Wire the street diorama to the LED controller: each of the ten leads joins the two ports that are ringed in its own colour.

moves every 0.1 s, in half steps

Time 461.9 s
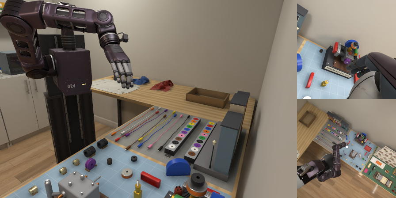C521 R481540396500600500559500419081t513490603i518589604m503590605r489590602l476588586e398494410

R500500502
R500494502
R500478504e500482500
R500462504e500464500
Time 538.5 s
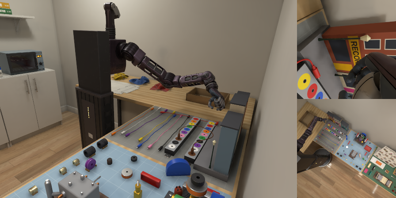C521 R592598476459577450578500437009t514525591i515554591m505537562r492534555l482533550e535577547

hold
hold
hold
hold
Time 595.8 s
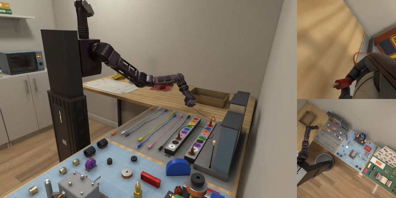C521 R571618528488598484581500441000t514535590i516542591m506538553r492536547l482535543e489580557

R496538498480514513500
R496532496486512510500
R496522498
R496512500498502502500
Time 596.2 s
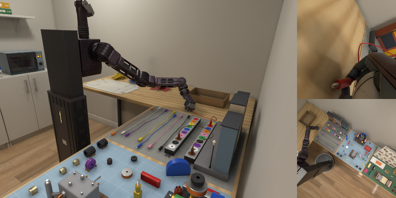C521 R570625527480595476576500435000t514535590i516542591m506538553r492536547l482535543e492578553

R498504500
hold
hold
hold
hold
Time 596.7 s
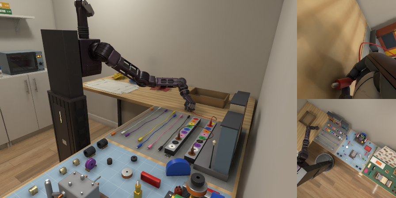C521 R570625527480595476576500435000t514535590i516542591m506538553r492536547l482535543e493578553

Rt501508495i501494494m500500502r500499501l500500501
Rt499492501i498512500m500500505r500499503l500499502
Rt498479501i497524501m500498507r500498507l501498506
Rt498477501i496524501m500499507r500499505l500499504
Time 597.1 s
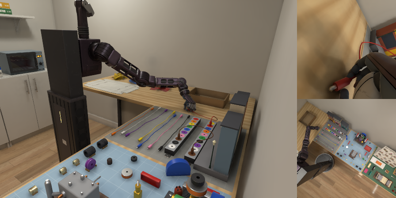C521 R570625527480595476576500435012t513523592i515558592m506536559r492534552l482533547e493578553

Rt499483501
Rt500492499m500500503r500500502l500500501
Rr500500503l501499502
hold
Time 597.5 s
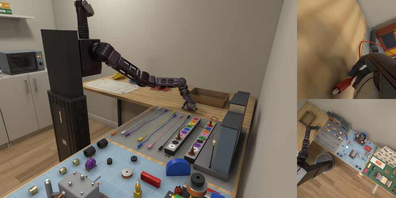C521 R570625527480595476576500435028t513511591i513568591m506536562r492534554l482533549e493578553

hold
hold
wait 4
R496494500502500498500
R496488498506498494500
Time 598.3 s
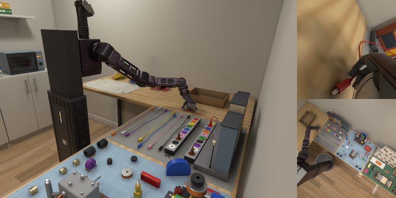C521 R570625527481596477576500436029t513511591i513568591m506536563r492534556l482533550e492578553

R496480498510496492500
R496474498514494488500
R496472498520492485500
R494468498525490481500
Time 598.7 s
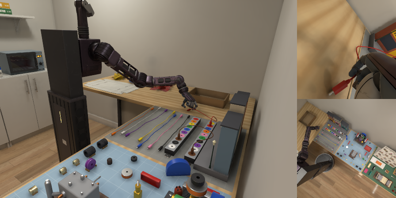C521 R570620527491599489580500440029t513511591i513568591m506536563r492534556l482533550e489580556

R494468496527488481500
R494470496527488481500
R496478496520490485500
R498486498512494490500
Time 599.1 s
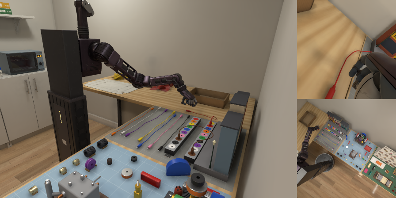C521 R570614527504600505584500446029t513511591i513568591m506536563r492534556l482533550e486582558

R498492500506496496500
hold
hold
R498498500
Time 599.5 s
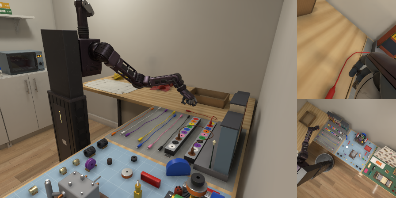C521 R570614527505600507585500447029t513511591i513568591m506536563r492534556l482533550e485582558

hold
R500496500500500498500
R504494502500496496500
R510490506502492494500
R518486509502486494500e507506482
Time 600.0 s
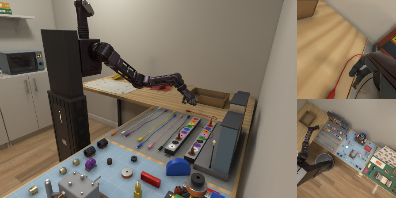C521 R571613527507599508586498449029t513511591i513568591m506536563r492534556l482533550e486582558

R524482513500480490500e509510472
R526480515500474488500e507512466
R527478523500470488500e507510462
R529478529500464486500e509512454
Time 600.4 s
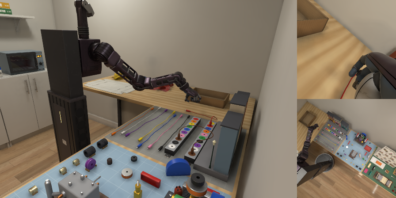C521 R577609531512599509594492466029t513511591i513568591m506536563r492534556l482533550e487585551

R527476535500458486500e510512450
R521478541500454486500e510512446
R515482546498450488500e508510440
R504490550498444490500e508506434
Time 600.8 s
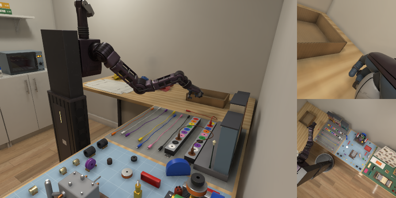C521 R583605540517598513598483498029t513511591i513568591m506536563r492534556l482533550e489587540

R494498550498440494500e510502428
R485508546500440498500e510498424
R473518537500440502500e511492420
R461526527500440506500e511486418
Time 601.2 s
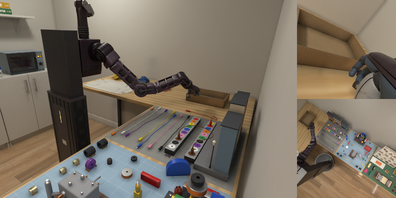C521 R581606548513597518592481535029t513511591i513568591m506536563r492534556l482533550e491587525

R451532516500442512500e511478418
R442536504499446516500e513472418
R438536490501452520500e510466424
R435534478503456524500e510462428
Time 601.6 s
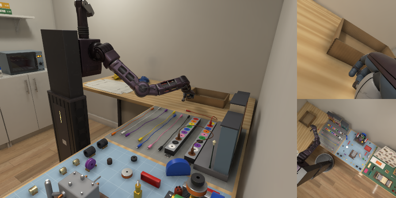C521 R569614551494598519569491572029t513511591i513568591m506536563r492534556l482533550e493581508

R437530468505462526500e512458436
R439524458507468526500e510454440
R446516450507476524500e510450446
R452508444507482524500e509448454
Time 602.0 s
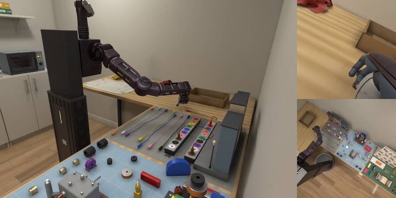C521 R557619544474595519553497585029t513511591i513568591m506536563r492534556l482533550e494572495

R460500443507488522500e509450462
R470494443505494520500e509452468
R478488445505498516500e507452472
R484482447506500512500e509456478
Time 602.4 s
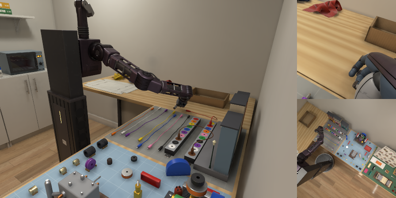C521 R549619532459589520547501588029t513511591i513568591m506536563r492534556l482533550e496562487

R492480452506504510500e510458486
R497478458504506508500e508464490
R499478464502506504500e508470490
R501478470502504502500e504474494
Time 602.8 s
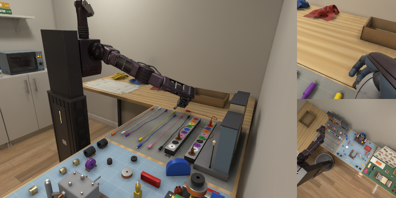C521 R548615522454585525549501587029t513511591i513568591m506536563r492534556l482533550e497553484

R503480476502504500500e502478496
R503484482502504500500e506484500
R500490488
R500492494500502500500
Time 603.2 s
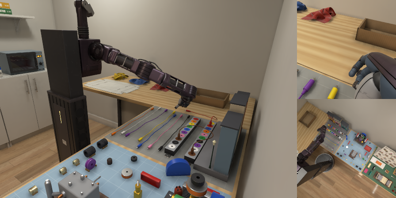C521 R549612516455585527552500586029t513511591i513568591m506536563r492534556l482533550e498549484

hold
hold
hold
R496498502
hold
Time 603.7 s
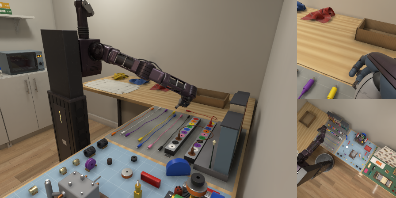C521 R549611516455585528552500585029t513511591i513568591m506536563r492534556l482533550e498549483

B507495500
B519486500
B531477499
B539472499
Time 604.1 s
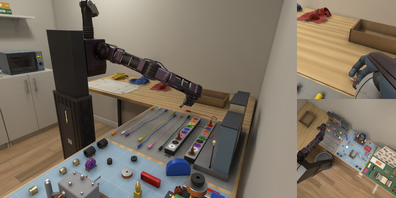C521 R557611518455585528553500585029t513511591i513568591m506536563r492534556l482533550e507549486

B541471499
B537473500
B526481500
B512491500
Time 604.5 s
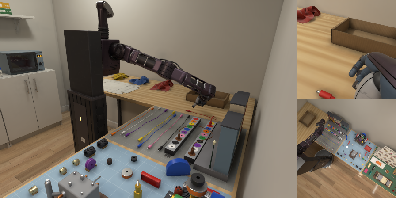C521 R578612524454585528553501585029t513511591i513568591m506536563r492534556l482533550e525549491

hold
hold
hold
hold
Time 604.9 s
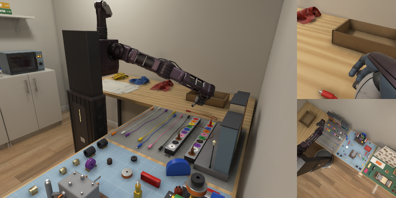C521 R576611524455585528553500585029t513511591i513568591m506536563r492534556l482533550e525549491

hold
hold
hold
R496508502t500502500i500496500
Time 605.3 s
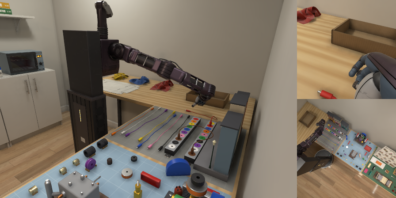C521 R577611524455585528553500585029t513511591i513568591m506536563r492534556l482533550e525549491

R496522504t501512500i501488500
R496528506i501488500
R496526506t502510500i501495500
R496516504i500496500
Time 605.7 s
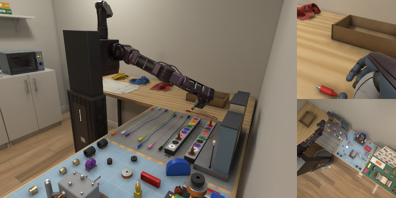C521 R576617525455585528553500585012t514522591i514557592m506536563r492534556l482533550e525554494

Rt501503500
Rt499494499i501496499m500500499r500500499
Rt499497500i500499500m500501500
Rt499499499i500498499
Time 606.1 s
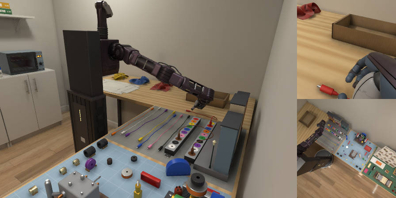C521 R576618525455585528553500585013t514520591i515554591m506537562r492534555l482533550e525555494

Rt501506498i501495498m500500499r500500499l500500499
R496498504t500501500i500499500m499500500r500500501l500500501
Rt501504499i501497499m500500499r500500499l500500499
Rt500501501i499503502m500500501r500500501l500500501
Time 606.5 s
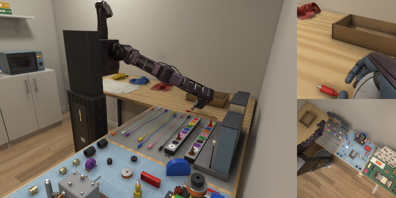C521 R576618525455585528553500585007t514525590i515551590m505537562r492534555l482533549e525555494

R496496502
Ri499503501
hold
R494502504
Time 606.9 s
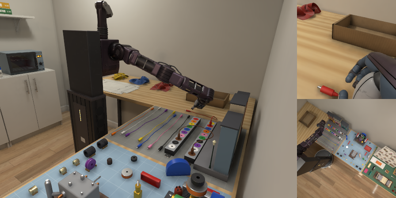C521 R576617525455585528553500585008t514525590i515554592m505536563r492534556l482533550e525555494

R488508508
R478514511
R467522517e481502477
R467526517500502498500e479514477
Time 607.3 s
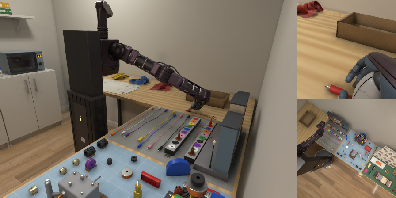C521 R572621528455585528553500585008t514525590i515554592m505537563r492534556l482533550e523554491

R478528511e484524490
R490522506
R496516504
R496508502
